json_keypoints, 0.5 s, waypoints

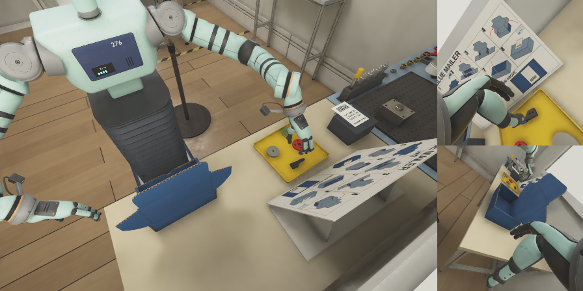R 511 -254 901, 0 0 -100, 41 91 0, 81, tips 12 -11 103, 18 89 104, 3 90 105. L 626 401 901, 3 2 -100, -99 -10 -3, 38, tips 12 -14 104, 18 -65 105, 4 -65 105. Base. Camera 859 9 1463, -52 26 -81, 49 87 -4
{"right": {"points": [511.1, -254.0, 1020.6, 490.3, -299.9, 900.6, 531.4, -208.1, 900.6], "thumb": [12.4, -10.5, 103.2], "index": [17.6, 88.7, 104.3], "middle": [3.1, 89.8, 105.2]}, "left": {"points": [622.3, 399.1, 1020.6, 596.9, 398.3, 899.8, 654.3, 404.1, 901.5], "thumb": [12.2, -14.5, 104.0], "index": [17.6, -64.7, 105.4], "middle": [3.7, -64.9, 104.9]}, "base": [0.0, 0.0, 0.000]}

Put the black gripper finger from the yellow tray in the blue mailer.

{"right": {"points": [511.3, -254.2, 1020.4, 490.5, -300.0, 900.4, 531.5, -208.2, 900.4], "thumb": [12.4, -10.0, 103.6], "index": [17.6, 89.0, 104.2], "middle": [3.2, 89.5, 105.4]}, "left": {"points": [643.7, 432.4, 1005.2, 615.9, 424.0, 885.3, 670.8, 441.3, 885.2], "thumb": [12.3, -14.3, 104.0], "index": [17.6, -64.9, 105.4]}, "base": [-0.1, -0.2, 0.000]}
